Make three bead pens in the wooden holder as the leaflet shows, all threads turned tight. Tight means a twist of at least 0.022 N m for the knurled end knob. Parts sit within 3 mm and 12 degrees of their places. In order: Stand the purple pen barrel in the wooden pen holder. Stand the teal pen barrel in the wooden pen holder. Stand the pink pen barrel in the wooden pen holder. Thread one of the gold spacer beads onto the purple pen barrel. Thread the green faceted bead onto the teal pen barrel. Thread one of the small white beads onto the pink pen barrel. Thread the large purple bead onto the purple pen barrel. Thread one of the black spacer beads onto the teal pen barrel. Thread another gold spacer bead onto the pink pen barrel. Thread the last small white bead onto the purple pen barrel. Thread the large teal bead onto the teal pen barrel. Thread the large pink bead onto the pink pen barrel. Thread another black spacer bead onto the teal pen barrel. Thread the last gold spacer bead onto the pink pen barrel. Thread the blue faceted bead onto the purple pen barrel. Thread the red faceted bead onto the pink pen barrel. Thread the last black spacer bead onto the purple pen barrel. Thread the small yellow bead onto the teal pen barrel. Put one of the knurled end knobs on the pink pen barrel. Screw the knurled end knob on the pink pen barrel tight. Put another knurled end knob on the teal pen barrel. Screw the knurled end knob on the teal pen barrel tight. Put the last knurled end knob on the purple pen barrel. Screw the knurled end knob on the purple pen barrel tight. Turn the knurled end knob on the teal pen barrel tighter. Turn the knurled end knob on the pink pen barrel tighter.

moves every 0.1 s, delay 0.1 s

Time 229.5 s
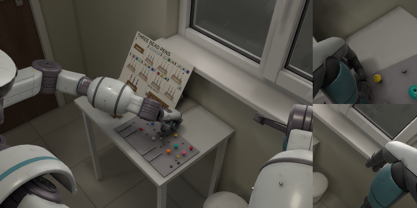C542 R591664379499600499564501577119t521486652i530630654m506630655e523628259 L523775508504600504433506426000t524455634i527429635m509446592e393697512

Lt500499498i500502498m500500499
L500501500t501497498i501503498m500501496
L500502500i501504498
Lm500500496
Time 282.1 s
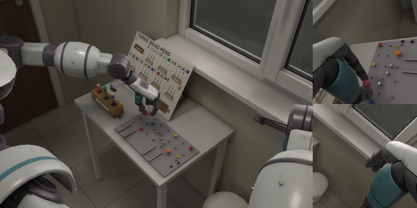C542 R591664379499600499564501577119t521486652i530630654m506630655e523628259 L496744509504600500402504518005t522460653i524424655m509445579e355676525

L461484537500498500500e462489499
L461484537e465489498
L461483537499499501500
L461483536499498501500
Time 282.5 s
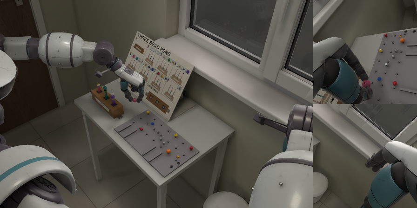C542 R591664379499600499564501577119t521486652i530630654m506630655e523629259 L478736526504600500401504516005t522460653i524425655m509445579e339672524

L461486536
L461487537e471491494
L460491537500499501500e473490494
L460493538500498500500
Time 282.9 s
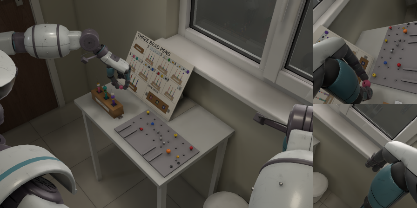C542 R591664379499600499564501577119t521486652i530630654m506630655e523628259 L462730541504600499401504515005t522460653i524425655m509445579e326669522

L459497537500498500500
L459499538
L459502538500499501500e480496493
L461503537500498501500
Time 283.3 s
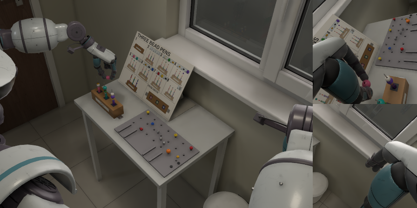C542 R591664379499600499564501577119t521486652i530630654m506630655e523628259 L446728556504600500401504512005t522460653i524425655m509445579e315667519

L468503530
L477502521
L488501511
L496501504
